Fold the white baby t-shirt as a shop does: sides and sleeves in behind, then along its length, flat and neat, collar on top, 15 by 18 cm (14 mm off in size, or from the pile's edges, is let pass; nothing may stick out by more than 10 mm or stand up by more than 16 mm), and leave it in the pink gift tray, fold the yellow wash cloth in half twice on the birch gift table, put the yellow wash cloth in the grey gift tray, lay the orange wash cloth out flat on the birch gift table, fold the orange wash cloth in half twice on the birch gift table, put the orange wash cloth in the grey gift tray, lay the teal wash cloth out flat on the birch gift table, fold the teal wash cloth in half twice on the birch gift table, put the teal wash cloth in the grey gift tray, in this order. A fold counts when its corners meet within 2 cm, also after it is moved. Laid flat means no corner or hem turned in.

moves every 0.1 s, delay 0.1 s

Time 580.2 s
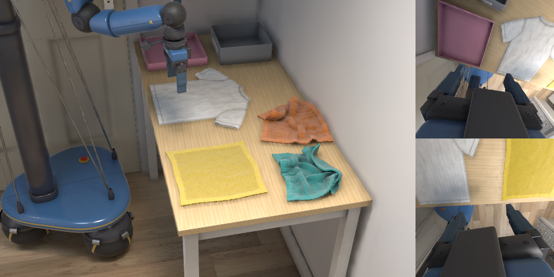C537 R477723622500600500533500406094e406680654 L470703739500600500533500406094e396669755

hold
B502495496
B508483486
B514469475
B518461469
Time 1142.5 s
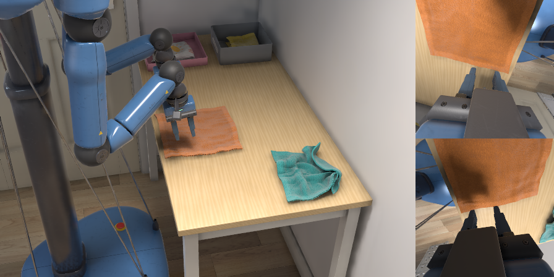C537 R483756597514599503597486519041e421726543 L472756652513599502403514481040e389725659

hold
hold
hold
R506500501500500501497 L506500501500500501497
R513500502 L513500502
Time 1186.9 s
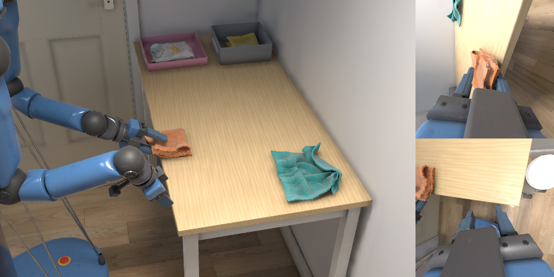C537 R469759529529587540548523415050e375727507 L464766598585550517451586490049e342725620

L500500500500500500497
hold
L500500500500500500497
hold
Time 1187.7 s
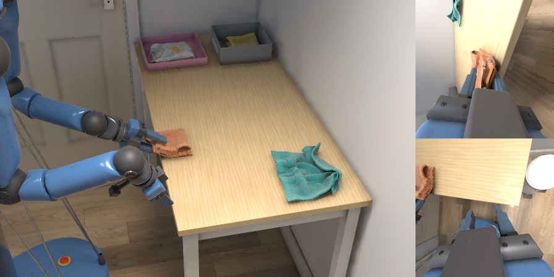C537 R469759529529587540548523415050e375727507 L464766598585550517451586490037e342725620

L500500500500500500497
hold
L500499500500500500497
hold
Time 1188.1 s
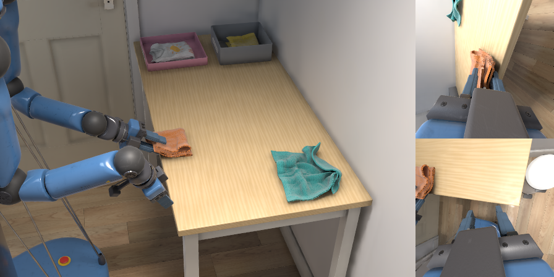C537 R469759529529587540548523415050e375727507 L464766598585550517451586490031e343725620

L500500500500500500497
hold
L500500500500500499497
hold
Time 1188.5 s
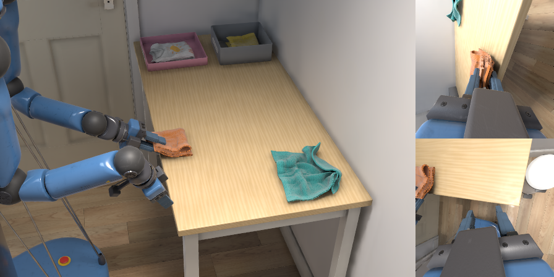C537 R469759529529587540548523415050e375727507 L464766598585550517451586490025e343725620

L499500500500500500497
hold
L500500500500500500497
hold
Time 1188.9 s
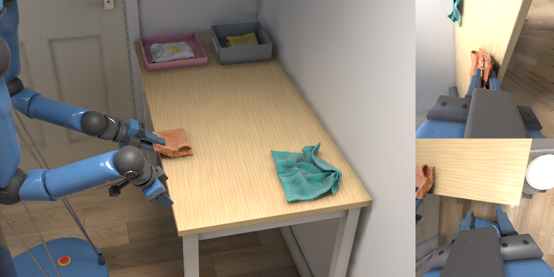C537 R469759529529587540548523415050e375727507 L464766598585550517451587490019e342725620

L500499500500500500497
hold
L500500500500500500497
hold
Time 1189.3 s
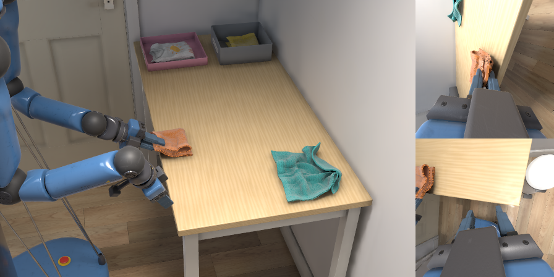C537 R469759529529587540548523415050e375727507 L464766598585550517451587490014e342725620

hold
hold
L500500500500500500497
hold
L500500500500500500497
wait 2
L501494500500500501500
L503488500500500502500
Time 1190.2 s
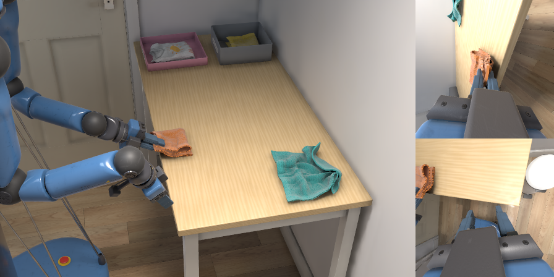C537 R469759529529587540548523415050e375727507 L464766598585550517451587490012e343725620

L505481501500500503500
L506476501499500503500
L508472502499500503500
L510470504499500503500
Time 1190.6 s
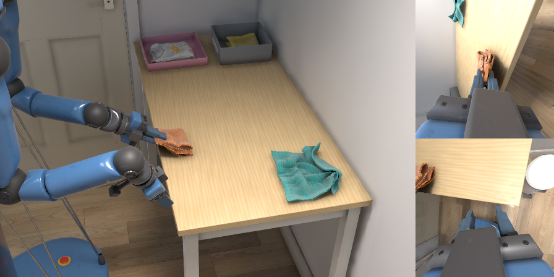C537 R469759529529587540548523415050e375727507 L467757598583554516447584489012e345726619

L511468507499500503500
L511468510500500503500
L510469512500500503500
L511470513500500503500
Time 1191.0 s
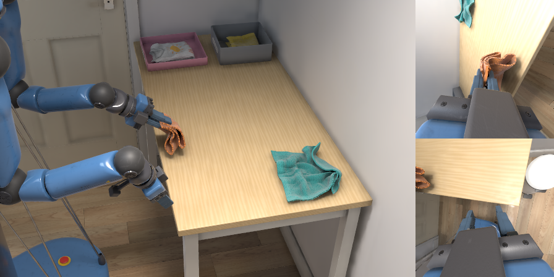C537 R469759529529587540548523415050e375727507 L471745601580557516444582489012e349726616

L512473514499499503500
L512478515499499503500
L513482515500500502500
L514485516
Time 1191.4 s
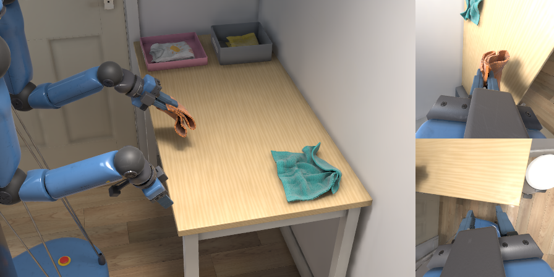C537 R469759529529587540548523415050e375727507 L476734607578561515440579488012e358727613

L515486517500500501500
L515487518
L515488520500500502500
L516488521
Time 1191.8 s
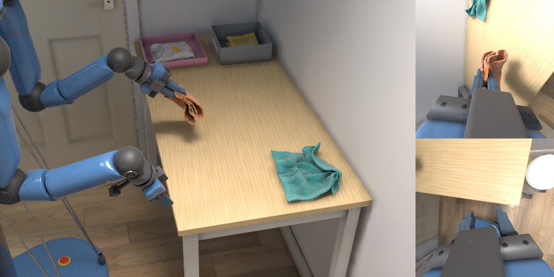C537 R469759529529587540548523415050e375727507 L483727615577563515439578488012e369727612

L517488522
L517490523500500501500
L518490524
L519491525499500501500
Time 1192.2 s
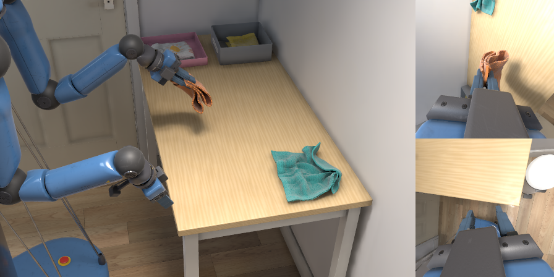C537 R469759529529587540548523415050e375727507 L491722625575564515437577488012e379725614

L519492527499500502500
L519493528
L520494529
L521495529500500501500
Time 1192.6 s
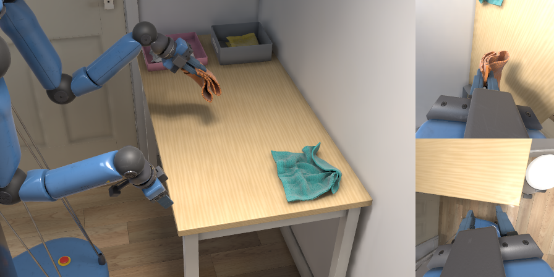C537 R470759529529587540548523415050e375727507 L499719636574566514436576487012e388723617

L519496528
L517497526500500501500
L514498521
L510498515
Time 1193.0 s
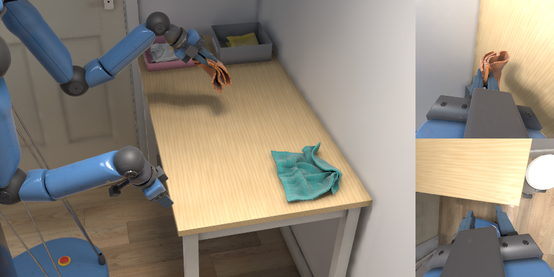C537 R470759529529587540548523415050e375727507 L508718649573567514435575487012e399718623

L505499507
hold
hold
hold
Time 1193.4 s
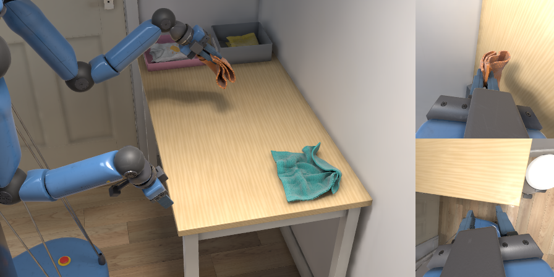C537 R470759529529587540548523415050e375727507 L511717652573567514435575487012e400717624

hold
L500500500500500501500
hold
hold
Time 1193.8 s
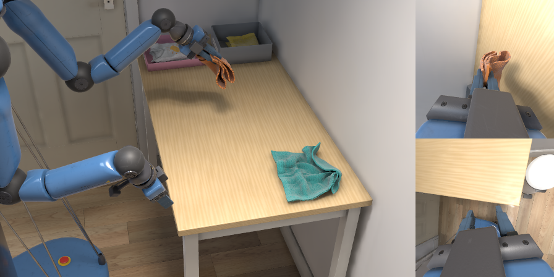C537 R469759529529587540548523415050e375727507 L510717652573567514434574487012e400717624

L499500500
hold
hold
hold
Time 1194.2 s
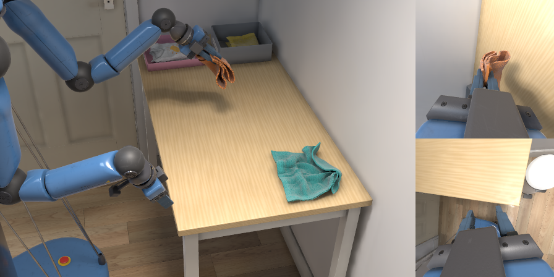C537 R469759529529587540548523415050e375727507 L510717652573567514434574488012e400717624

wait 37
B500501500
B502505500
B506512500
B510520500
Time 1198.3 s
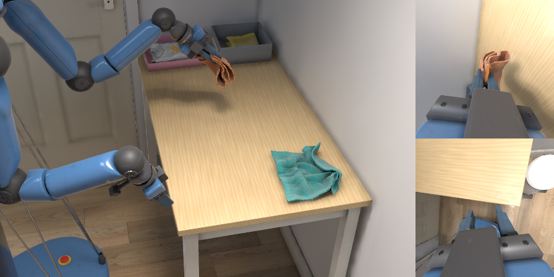C537 R470759530529587540548523415050e375727508 L510717653573567514434574488012e400717625

B513528500
B516535501
B519541501
B522546501
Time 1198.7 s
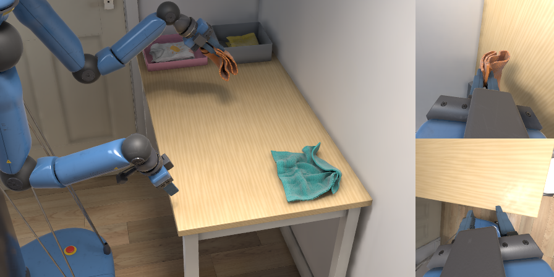C537 R473759545529587540548523416050e378727520 L514717667573567514434574487012e403717637

B524550500
B526554501
B528558501
B529561501
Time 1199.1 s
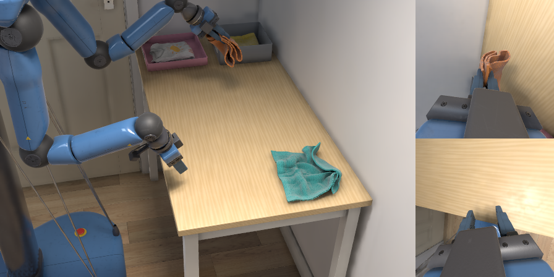C537 R479759569529587540549523416050e384727544 L520717692573567514434574487012e409717661

B529562501
B529563501
B529562501
B529561500
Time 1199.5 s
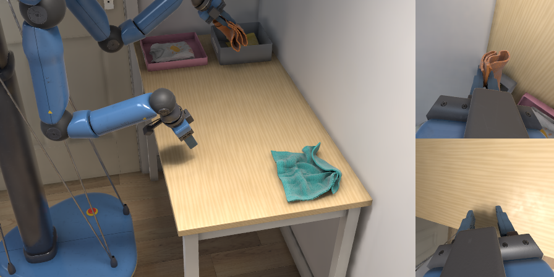C537 R488759604529587540549523416050e393727581 L528717727573567514434574487012e418717698

B528559500
B527556501
B525552501
B522547501
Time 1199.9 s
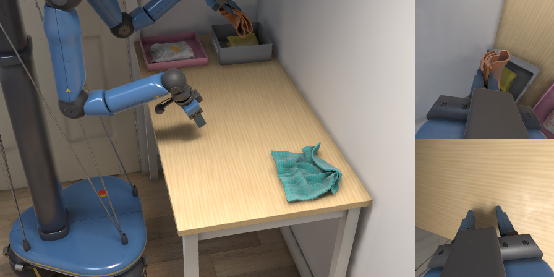C537 R494759628529587540549523416050e398727602 L533718751573567514434574487012e423717719

B519541500
B517535500
B514528500
B510522501
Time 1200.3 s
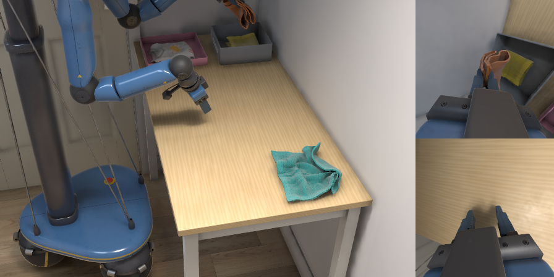C537 R498759647529587540549523416050e403727622 L538718770573567514434574487012e427717739

B506514501
B503507500
hold
hold
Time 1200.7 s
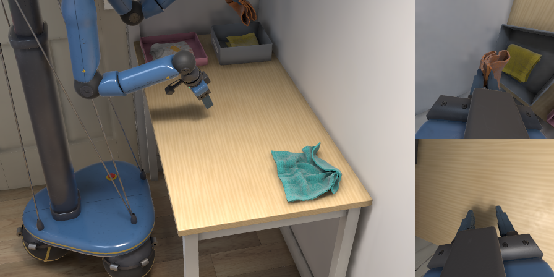C537 R499759653529587540549523416050e405727629 L539718776573567514434574487012e429717747

hold
hold
hold
hold
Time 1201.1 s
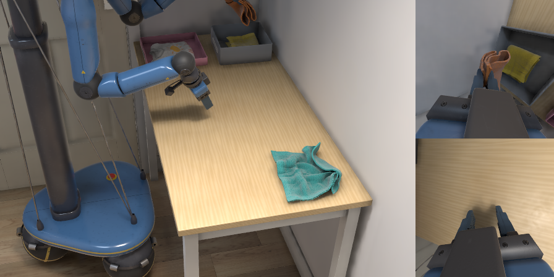C537 R499759652529587540549523416050e405727629 L539717775573567515434574487012e429717747

hold
hold
hold
hold
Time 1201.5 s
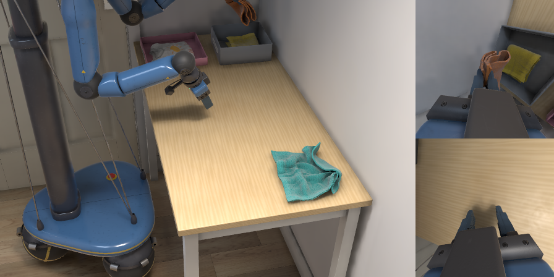C537 R499759652529587540549523416050e405727629 L539717775573567515434574487012e429717747

hold
L503502499
L507504498
L511506496
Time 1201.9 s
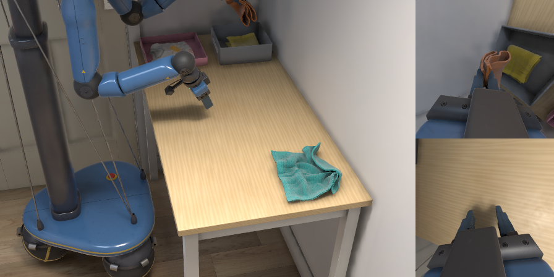C537 R499759652529587540549523416050e405727629 L540718775573567515434574487012e429717747

L514508495
L515511496
L514514498
L512515499
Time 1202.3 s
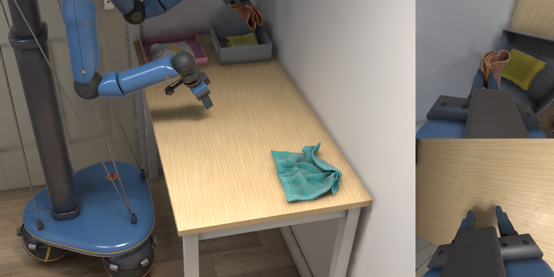C537 R499759652529587540549523416050e405727629 L546723773573567515434574487012e432715746

L511516500
L510517501
L509518502
L507520501
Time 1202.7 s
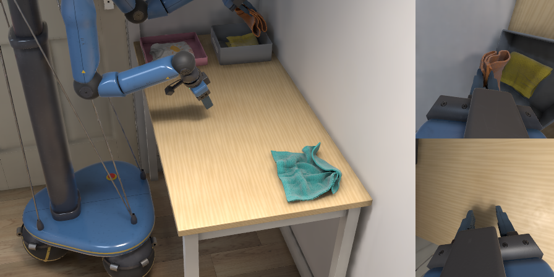C537 R499759652529587540549523416050e405727629 L551730774573567515434574487012e434714746

L504521501
L501521500500500501500
L498521500
L496520499500500502500
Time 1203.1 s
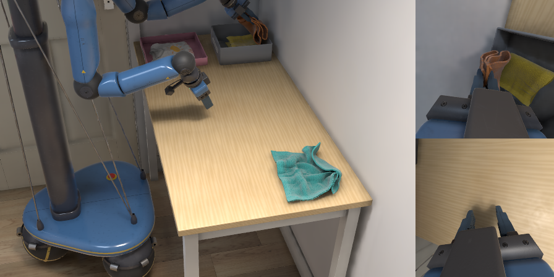C537 R499759652529587540549523416050e405727629 L553739774572567515434574487012e434714746

L494519499499500502500
L490518498499500502500
L486517497500500503500
L485515497500500504500
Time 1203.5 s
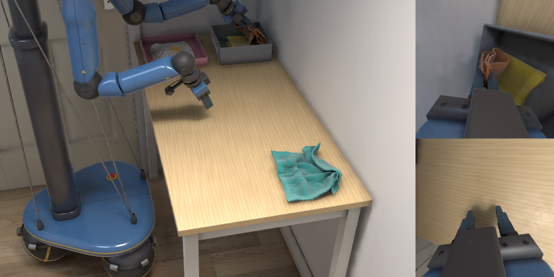C537 R499759652529587540549523416050e405727629 L548749773570570514431571486012e430716745

L485514497499500504500
L486514497498500505500
L487512497499500505500
L490508498499500504500
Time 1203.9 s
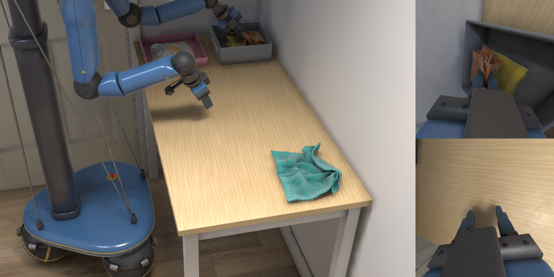C537 R499759652529587540549523416050e405727629 L543754772566574513427567485012e427718745

L492506498499500504500
hold
hold
L500500500
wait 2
L498499500
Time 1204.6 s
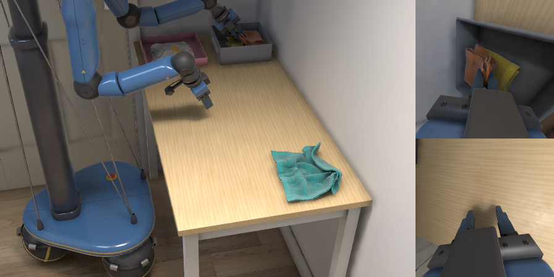C537 R499759652529587540549523416050e405727629 L540757771563577513425564485012e426718744

L497499499500500501500
L495499499500500503500
L494498499499500503500
L493497498499500503500
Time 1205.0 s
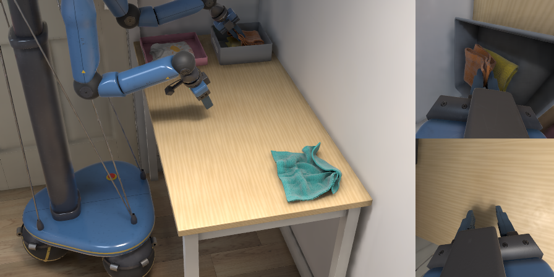C537 R499759652529587540549523416050e405727629 L539756771561578513423563485012e426719744

L493498498499500503500
L495499499499500503500
L496499500
L498499500500500501500
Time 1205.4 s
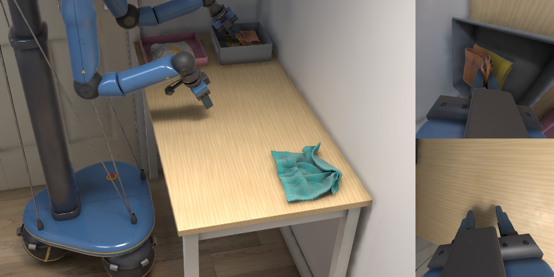C537 R499759652529587540549523416050e405727629 L536756771558580511421559484012e425719744

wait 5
L500500500500500500540
L500500500500500500540
L499500500500500501540
L499500500500500501540
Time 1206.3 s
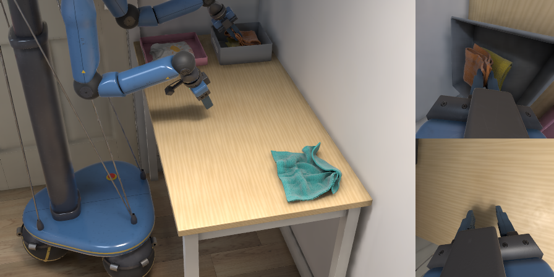C537 R499759652529587540549523416050e405727629 L536756771558581512421559484012e425719744

L500499500500500500540
L500499500500500500536
hold
hold
